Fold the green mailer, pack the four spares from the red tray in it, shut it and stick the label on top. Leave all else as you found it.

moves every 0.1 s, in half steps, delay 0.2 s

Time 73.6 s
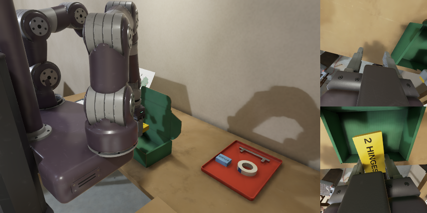C524 R475625456501600498576499435054e474509420 L440624492500600500579500438056e422506462

R496588533503508501500
R498590508
R500576500
R501548497
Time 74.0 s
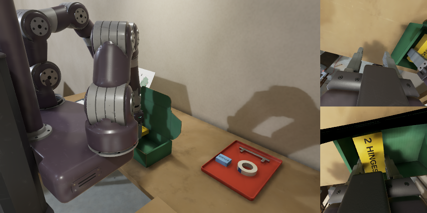C524 R474641465500600498570499429054e474524431 L440624492500600500579500438056e422506462

R502522499
hold
R499500498502500499510
hold
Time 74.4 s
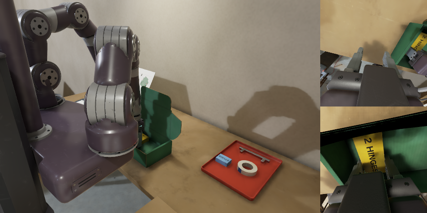C524 R474648465500600499570499429054e474530433 L440624492500600500579500438056e422506462

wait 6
R501498497
hold
hold
R501460497
R502420496
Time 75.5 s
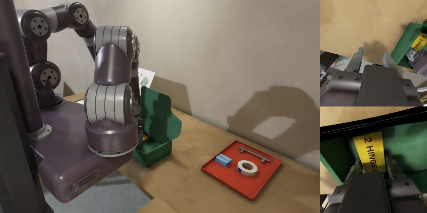C524 R474648465500600500570500429064e474530433 L440624492500600500579500438056e422506462

R507398489500502500500
R515402475498506501503
R532426448498510501500
R552454423498514501500
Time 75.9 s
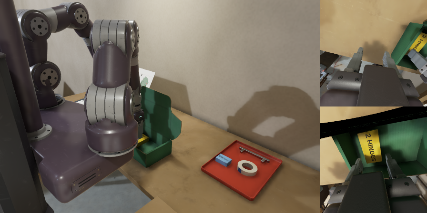C524 R476630463500600500569500428067e475515425 L440624492500600500579500438056e422506462

R564474404498516501500
R570482398499518498504
R577488403499520498500
R585490408497522499503
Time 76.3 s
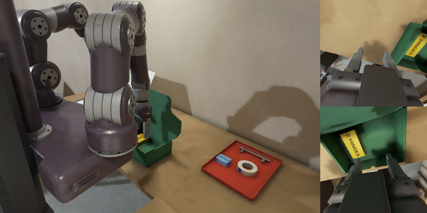C524 R488623445499600501561501421071e482505414 L440624492500600500579500438056e422506462

R592494420497522499500
R601498431499522498500
R608502443498522497500
R615504447496524498505
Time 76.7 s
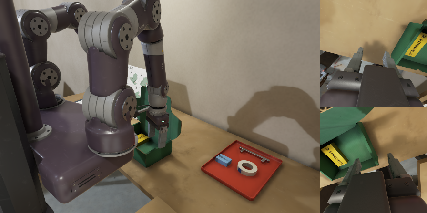C524 R506622429499600501548501412074e493502404 L440624492500600500579500438056e422506462

R618506453498524497500
R619506454499524498503
R619506457499526498500
R620506463498524497503
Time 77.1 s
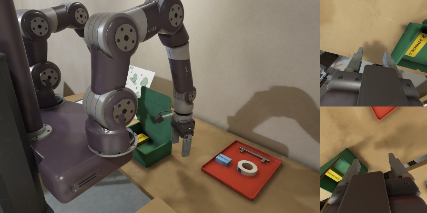C524 R530624420499600500532501405082e508504399 L440624492500600500579500438056e422506462

R621510472498524497500
R618512483499522498500
R617516498499522498500
R618518511499520498505
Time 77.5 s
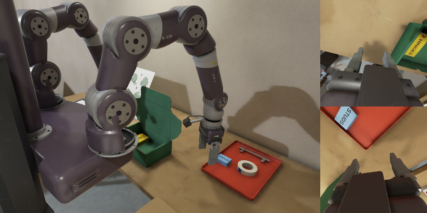C524 R555626414498600500516500401085e522511395 L440624491500600500579500438056e422506462

R619520524500520496500
R617522533500520496500
R616524538501520497500
R609522538501518497500
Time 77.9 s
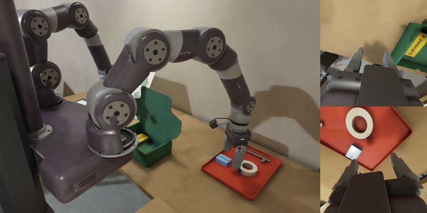C524 R580630419499600500501500400090e535525397 L441624491500600500579500438056e422506462

R567514523501510497500
R524504509
hold
hold
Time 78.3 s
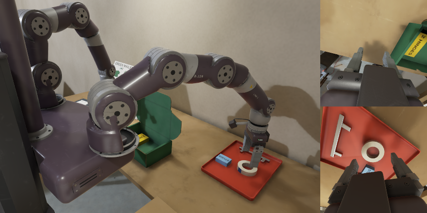C524 R595633424499600499493499400090e542539400 L441624491500600500579500438056e422506462

R497498499
L500500500
R498500501
hold
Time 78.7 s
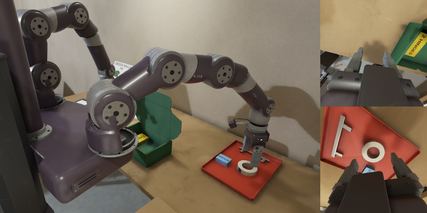C524 R595633424500600500493500400090e542539400 L441624491500600500579500438056e422506462

R498498501
hold
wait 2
R500530500500502500500
R500560500
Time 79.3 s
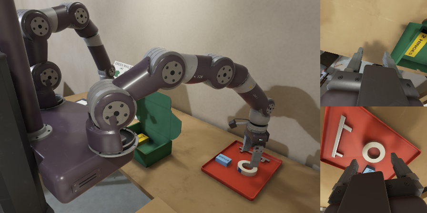C524 R595633424500600500493500400090e542539400 L441624491500600500579500438056e422506462

R499570498
R499558498
R499534498
R498512501
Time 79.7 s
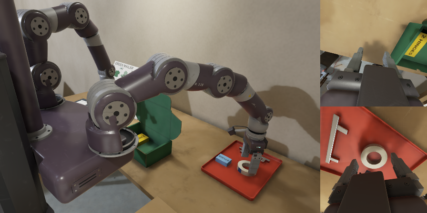C524 R595645424499600500492499400090e543550401 L441624491500600500579500438056e422506462

hold
R497498499
R497498499500500500480
hold
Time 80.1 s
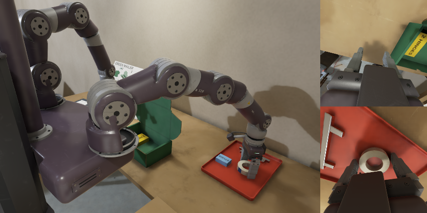C524 R595648424500600500492500400090e543552401 L441624491500600500579500438056e422506462

hold
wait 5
R496496498
hold
hold
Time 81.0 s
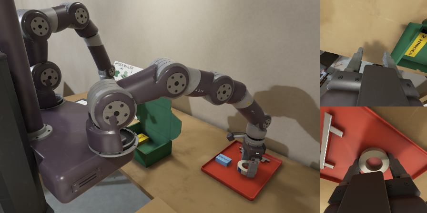C524 R595648424500600500492500400075e543551401 L441624491500600500579500438056e422506462

hold
R497460499
R488426500500498500500
R452424498500490500500
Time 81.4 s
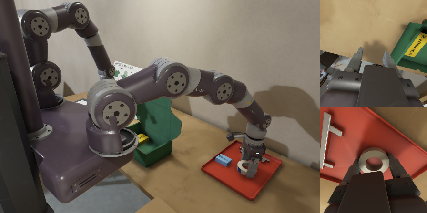C524 R595646424500600500492500400075e543549400 L441625491500600500579500438056e422506462

R408448494500480500500
R382462494500474500500
R372470492498472501500
R369474492499472503500
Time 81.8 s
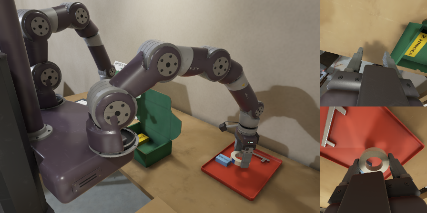C524 R580634423501600500504500400075e535528400 L441624491500600500579500438056e422506462

R369476492499472503500
R368476493499472503500
R369476492499472503500
R368476493499470503500
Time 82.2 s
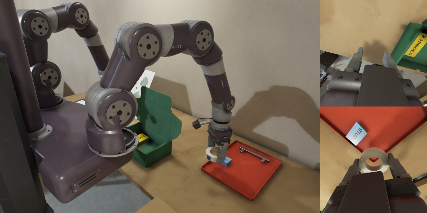C524 R553629422501600500524500403075e521514401 L441624491500600500579500438056e422506462

R369476495499470503500
R373478501499472503500
R380482513501472502500
R391490532501474502500
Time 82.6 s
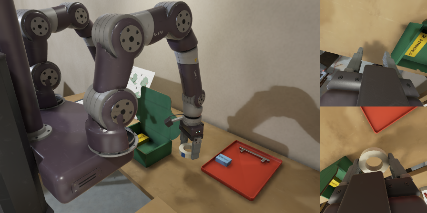C524 R526625422501600500544499410075e506505401 L440624491500600500579500438056e422506462

R400496551499474503500
R411502574499476503500
R422508591501478502500
R429516596502478503500
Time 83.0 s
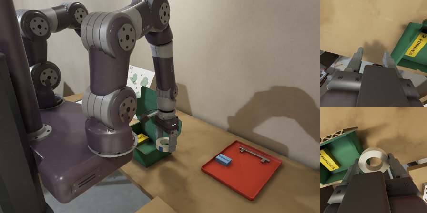C524 R506624432501600499559498420075e493503408 L440624491500600500579500438056e422506462

R438530591504480502500
R458560562503488501500
R479588531503494501500
R492594510
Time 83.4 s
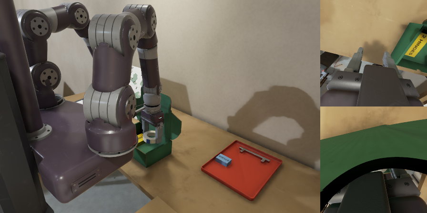C524 R494631449501600499569499428075e486512421 L440625492500600500579500438056e422506462

R498580501
R499550498
R498522497
hold
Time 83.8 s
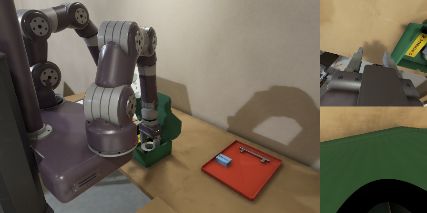C524 R493648451500600500570500428075e488525428 L440625492500600500579500438056e422506462

R501500497500500500510
R502498499500500500508
hold
hold
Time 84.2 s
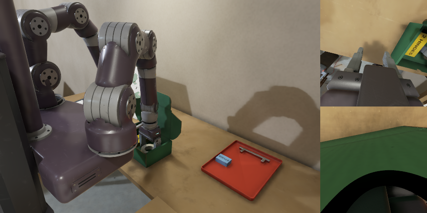C524 R493648451500600500570500428083e488526428 L440625492500600500579500438056e422506462

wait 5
R501500497
hold
hold
hold
R502458499
R501420497
R506402490500502500500
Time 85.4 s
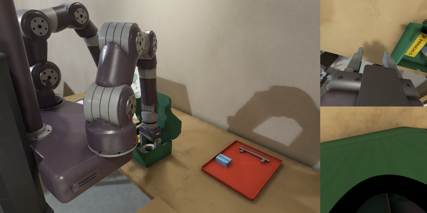C524 R493648451500600500570500428083e488524427 L440625492500600500579500438056e422506462

R511406475500508500497
R527436447498520501500
R545466420498532501500
R558490402498542501500
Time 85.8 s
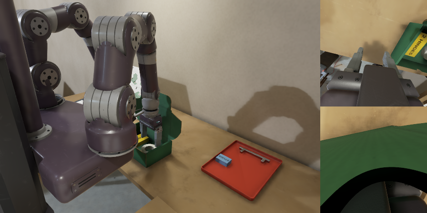C524 R495629448500600501567501426080e488508417 L440625492500600500579500438056e422506462

R566500400499546498494
R578506412499552498500
R589508426497558499496
R602508444497562499500
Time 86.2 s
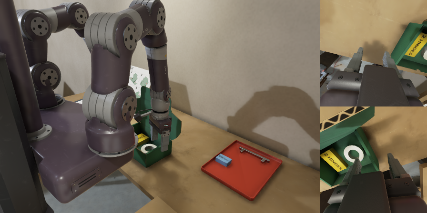C524 R507627429500600501542501409074e498505407 L441625492500600500579500438056e422507462

R613508458499564498497
R620508470499568498500
R620508482499568498496
R617506500499564498500
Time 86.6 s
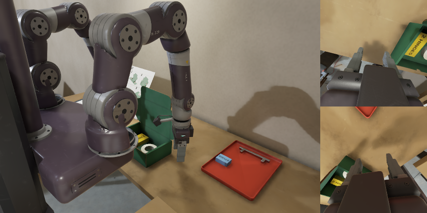C524 R529629419499600501498501400067e512508401 L440625492500600500579500438056e422506462

R611506518499558498500
R605506540499554498500
R602506558499550498495
R598504570501546497500
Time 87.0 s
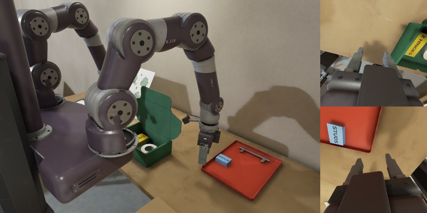C524 R553631420499600500455499411063e524516401 L441624491500600500579500438056e422506462

R589504571501542497500
R558502547501526497500
R522500517501510497500
hold
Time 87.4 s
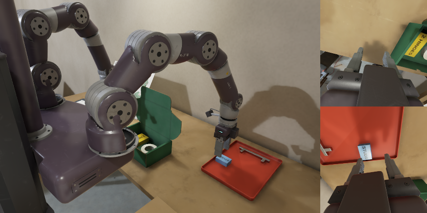C524 R572632434499600499430499429058e531527407 L441625492500600500579500438056e422506462

hold
R497498499
hold
hold
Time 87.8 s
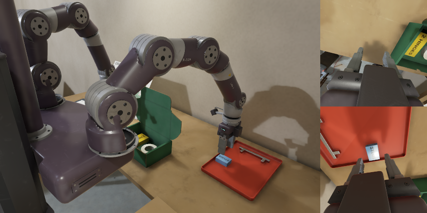C524 R573632435500600500428500430058e531528407 L440624491500600500579500438056e422506462

R498498501
hold
R497498499
hold
hold
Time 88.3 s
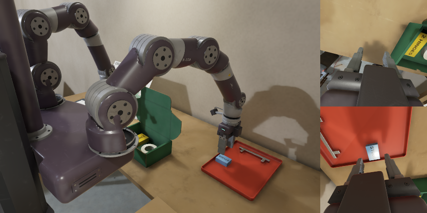C524 R573632435500600500428500430058e531528407 L441624491500600500579500438056e422506462

R500532500
R503566501
R503576501
R502562499
R499536498
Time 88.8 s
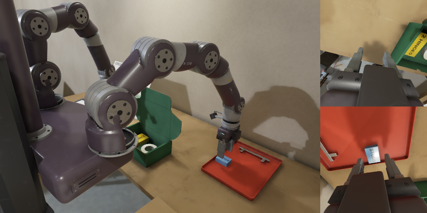C524 R574641435499600499428499430058e534536409 L440624491500600500579500438056e422506462

R497514499
hold
hold
hold
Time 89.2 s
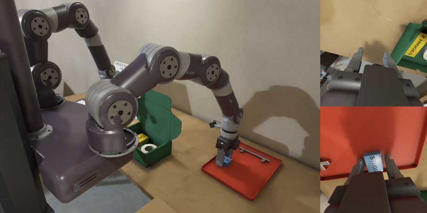C524 R574648435500600500428500430058e534540409 L441624491500600500579500438056e422506462

R499498498500498500479
hold
hold
hold
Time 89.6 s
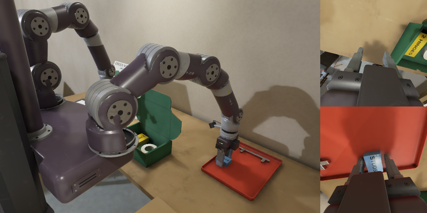C524 R574648435500600500429500430039e534540409 L441625491500600500579500438056e422506462

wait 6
R497462499e490478492 Le502500503
R491430493
R467426476502490499500
R435444453500480500500
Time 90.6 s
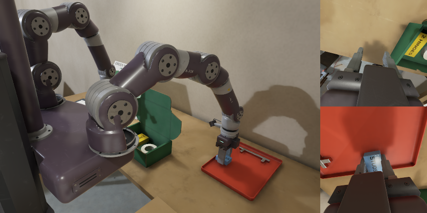C524 R574641435500600500429500430039e532535408 L441625491500600500579500438056e422506462

R415460439500474500500
R405468431498472501500
R401474431498470501500
R399476439498466501500
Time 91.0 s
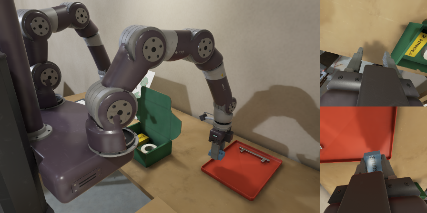C524 R558633424501600501442501419039e524519402 L440624491500600500579500438056e422506462

R398478454498464501500
R394478467498460501500
R390480487499456503500
R389482506499454503500
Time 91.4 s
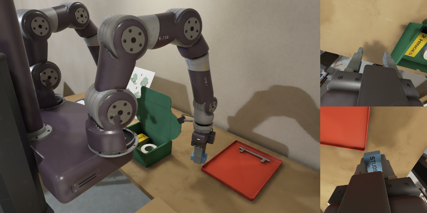C524 R537628414501600500465501407039e512508397 L441624491500600500579500438056e422506462

R387482521498450501500
R384484532498448501500
R387486542499446503500
R391488548499448503500
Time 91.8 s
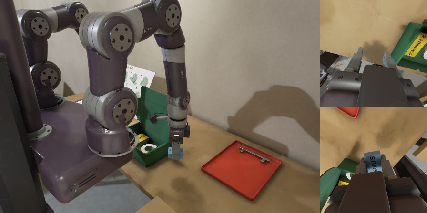C524 R514625418501600500499500400039e498502400 L441625492500600500579500438056e422506462

R400492559501450502500
R414494570502454503500
R428498582502458503500
R440502594502460503500
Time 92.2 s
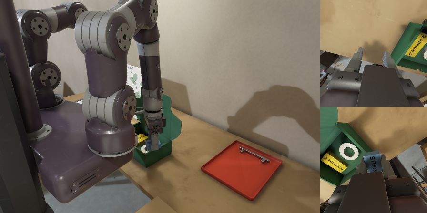C524 R494623430501600499534499406039e486501406 L440624491500600500579500438056e422506462

R453506605501464502500
R462508616501468502500
R467508620501468502500
R469514612501470502500
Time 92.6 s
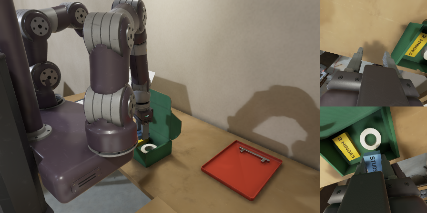C524 R484624451501600499557499418039e479507418 L440625492500600500579500438056e422506462

R477538583503478501500
R486564550503486501500
R494574522
R499566505
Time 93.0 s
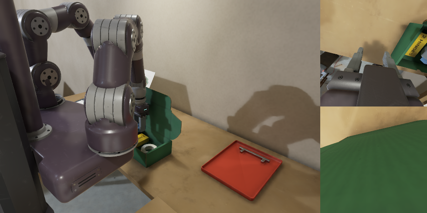C524 R479632469501600499569499428039e477519430 L440625492500600500579500438056e422506462

R500546500
R499520498503500501500
R499506498
R501500497503500501510
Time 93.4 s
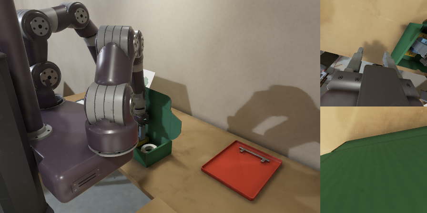C524 R479643470500600499570499429039e477527433 L440625492500600500579500438056e422506462

hold
R502498499500500500500
hold
R499498498
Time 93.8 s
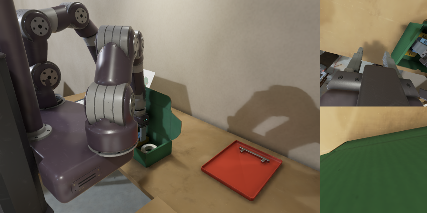C524 R479643470500600500570500429049e477527433 L440625492500600500579500438056e422506462

hold
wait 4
R502500496
hold
hold
